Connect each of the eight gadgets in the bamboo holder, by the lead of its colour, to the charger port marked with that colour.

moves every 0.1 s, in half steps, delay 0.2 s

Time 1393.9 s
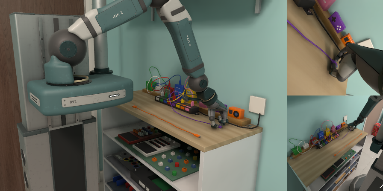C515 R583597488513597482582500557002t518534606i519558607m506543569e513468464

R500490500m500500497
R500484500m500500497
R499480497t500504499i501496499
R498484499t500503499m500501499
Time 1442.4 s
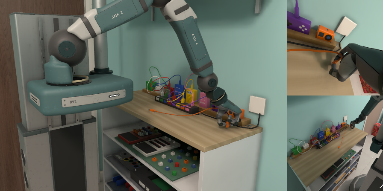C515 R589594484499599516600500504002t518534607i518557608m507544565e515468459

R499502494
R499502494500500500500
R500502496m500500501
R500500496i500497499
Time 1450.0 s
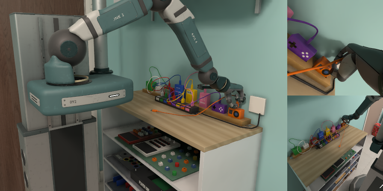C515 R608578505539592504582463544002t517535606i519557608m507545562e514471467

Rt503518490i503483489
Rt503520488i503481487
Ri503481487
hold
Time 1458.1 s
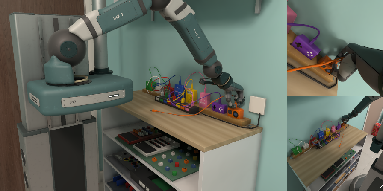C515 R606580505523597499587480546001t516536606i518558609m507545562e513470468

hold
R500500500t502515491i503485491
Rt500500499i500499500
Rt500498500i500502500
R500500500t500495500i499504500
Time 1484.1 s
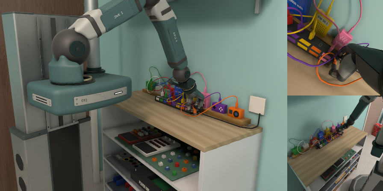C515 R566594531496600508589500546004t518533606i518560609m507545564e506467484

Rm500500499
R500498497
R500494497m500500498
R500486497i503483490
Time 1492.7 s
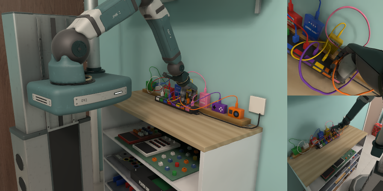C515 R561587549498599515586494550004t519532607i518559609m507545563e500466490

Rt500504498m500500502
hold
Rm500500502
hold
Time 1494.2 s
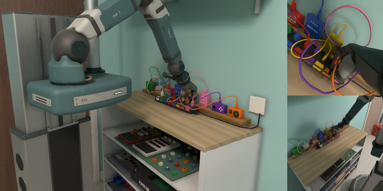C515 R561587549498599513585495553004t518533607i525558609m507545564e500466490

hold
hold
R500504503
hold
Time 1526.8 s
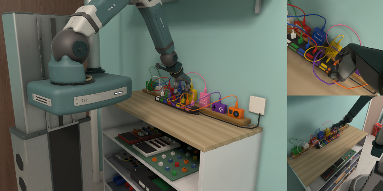C515 R554577551497599516585494553011t518528607i518565607m506544574e494457487

R517520520i499501501
R509522514
R500524511
R497524508
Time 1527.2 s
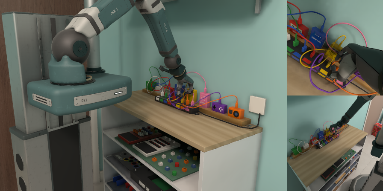C515 R557581555496599517585494552011t518528607i517566608m506544574e496462490

R497524506501500501500
R497520503
R497518503i500500499
R497518503
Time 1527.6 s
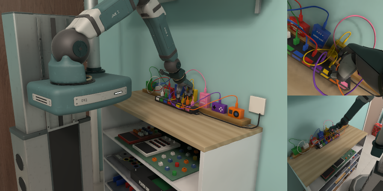C515 R557585556496598517585494552011t518528607i517566608m506544574e498465492

R497518503
hold
R496508501m500500502
hold
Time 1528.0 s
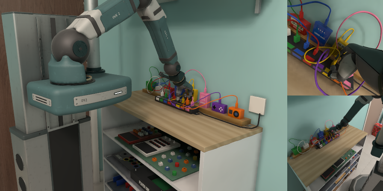C515 R557588557496598518585494552011t518528607i517565607m506543573e499467493

hold
hold
Ri500500501
R497502503
R496502504m499500501
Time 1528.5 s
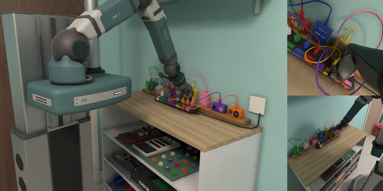C515 R557588557496598518585494552011t518528607i517566607m506543574e499467493

R496502504
hold
Rm500501501
hold
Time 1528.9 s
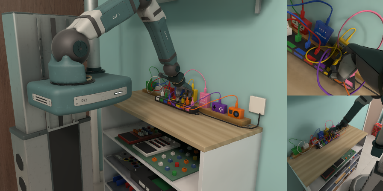C515 R556588557496598518585494553012t518528607i517566608m506544575e499467494

hold
Rt500501500i500498500
Rt500505500i501494500m500500499
hold
Ri501494500
Rt500502500i500500499
Rt500499499i500497498
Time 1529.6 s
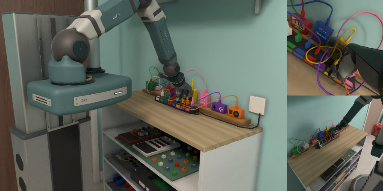C515 R556588557496598518585494553005t518532607i518561609m506544574e498467494

Rt500503498i501494497m500500498
Rt501506496i502490496m500500497
Rt501507497m500500497
Rt501508497i502490496m500500497
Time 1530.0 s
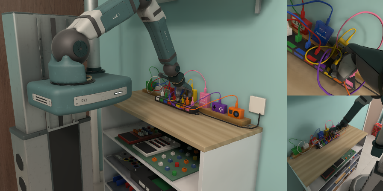C515 R556588557496598518585494553004t518532606i518560608m506544573e499468494

Rt500508496m500500497
Rm500500497
Ri501490495m501500497
hold
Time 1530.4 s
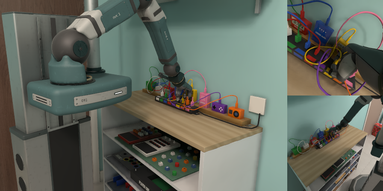C515 R556588557496598518585494552004t518533606i520559608m506544570e499468494

Rt501508496m500500497
hold
hold
Rm500500497
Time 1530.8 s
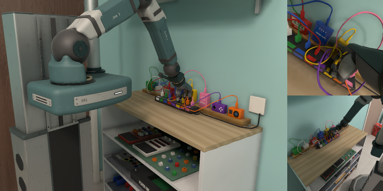C515 R556588557496598518585494553004t518533606i519559609m506544567e499468494

hold
Rt501513494i502486492m500501498
R497502500t502521487i503478485m500501500
R497506500t504526482i506474480m500501500
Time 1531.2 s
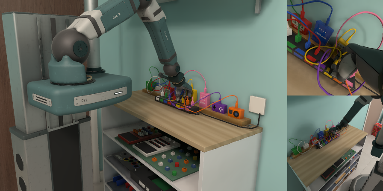C515 R556588557496598518585494553004t518533606i519559609m506544564e498467494

R499508499m500500499
R499510499m500500499
R500512500
R500514500
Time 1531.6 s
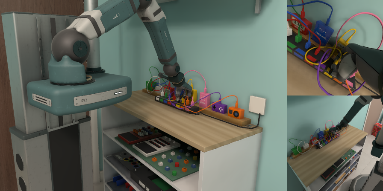C515 R556588557496598518585494553004t518533606i518560609m506545564e499468494

R500516500
R500518500
R500520500
R500522500
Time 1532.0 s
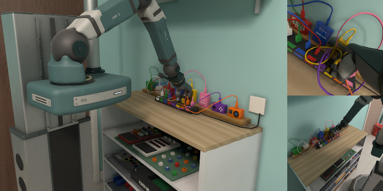C515 R556588557496598518585494553004t518533606i518560609m506545564e499468494

R500524500
R500526500
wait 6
R499528501
R499530501
R499532501
R500534500
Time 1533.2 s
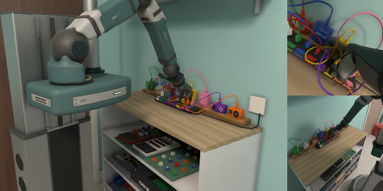C515 R556589557497598519585493553004t518533606i518560608m506545564e499468494

R500534500
hold
hold
hold
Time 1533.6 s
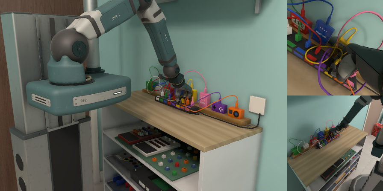C515 R556590557497598519585493553004t520533606i518560608m506545563e499469494

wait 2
R499520501
R499514501
R499508501
R497502500
R497500500
hold
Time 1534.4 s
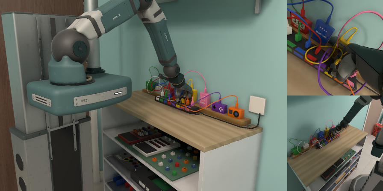C515 R556589557496598518585494553004t520533607i518559608m506545563e499468494

Rt502527480m500500499
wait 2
Rt502525483i506476483m500500501
R499502499t500515492i503486491m500499505
Rt498501498i500501498m500498508
Rt498495500i499506500m500500506
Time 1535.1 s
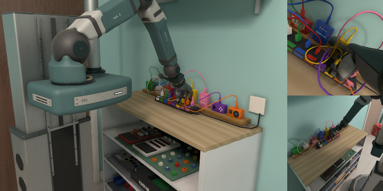C515 R556589557496598518585494553004t520533607i518559608m506545563e499468494

Rt498494500i499507499m500500508
Rt498493501i499506500m500500503
Rt499496500i499504500m500500502
Rm500500501
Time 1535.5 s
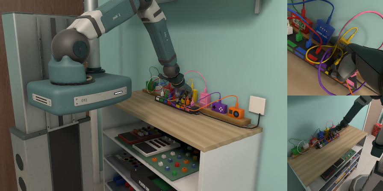C515 R556590557496598518585494553010t518529606i518565607m506544572e499468494

hold
hold
Rt500501500
hold
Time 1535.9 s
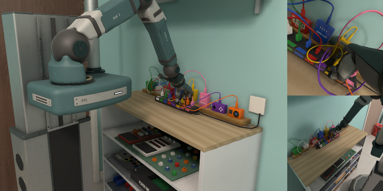C515 R556590557496598518585494553014t517527606i517568608m506543574e499468494

Ri500499500
hold
hold
Rt500501500i500499500
R500496500i500499500
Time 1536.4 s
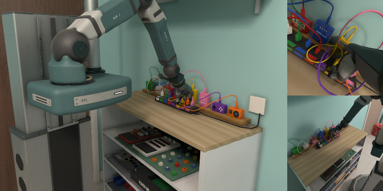C515 R556590557496598518585494553013t517527606i517567608m506543574e499468494

R501486499i500499500
R503478497i500499500
R503472494
R504468490
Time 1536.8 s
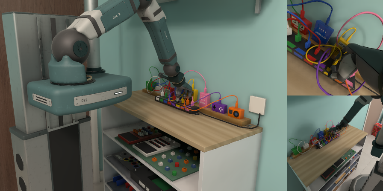C515 R556587557496598518585494552011t517528606i517566608m506543574e498467493

R506462489
R497462483500500500500m500501500
R483462475499500501500
R469468466497500500500
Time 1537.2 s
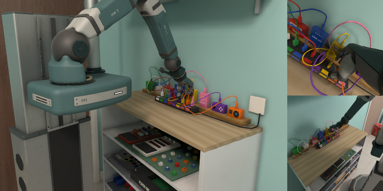C515 R557580554497598517585494552011t517529606i517565608m506543574e496461490

R460474461
R455478458499498499500
R453478456497498500500
R462482465
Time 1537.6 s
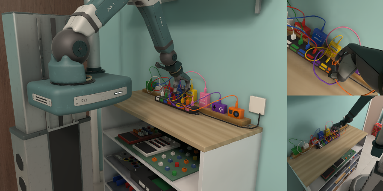C515 R549574546497599516585494553011t517529606i517565608m506544574e491452484

R480492483
hold
hold
hold
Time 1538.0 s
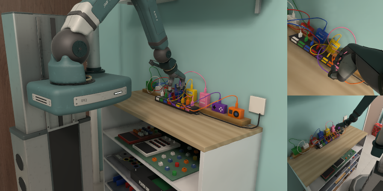C515 R544571542497599516585495553011t517529606i517565608m506544574e487448482

hold
R483482472499500499500t499489501i499512500
R467466442497500497500t498483509i498521513
R460456429497500497500t499477516i497531517
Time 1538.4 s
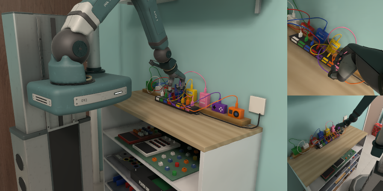C515 R543570540497599515585495553014t517527607i517567608m506544574e486447480

R459458431496500499500t500469515i499528514m500499500
R462460434496500499500t500475508
R464462437496500499500i501508499
R476476459t499494499
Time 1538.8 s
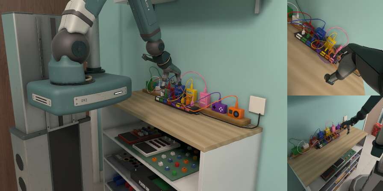C515 R534561525499599513585494553064t516494624i515602624m506543574e476437469

R491492486
hold
hold
hold
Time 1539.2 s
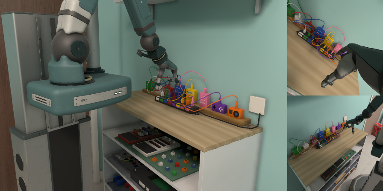C515 R531558520499599511585494553072t515488623i515605623m506543574e472434465

hold
hold
hold
R499500499500500500500
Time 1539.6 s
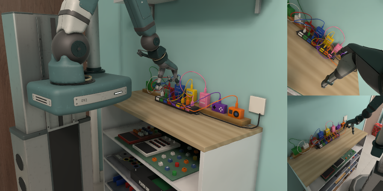C515 R531558520499599511585495553072t515488623i515605623m506543574e472434465

hold
hold
hold
hold
hold
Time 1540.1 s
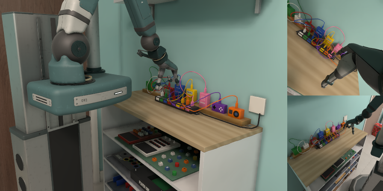C515 R531558520499599511585495553072t515488623i515605623m506543574e472434465

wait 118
R503500500t500503501i500499501
R514504506t500516501i500483499
R526508511i500481497
R531510514500502500500t500512499
R531508514t500508494i501487484
R530508513t500510487i501489486
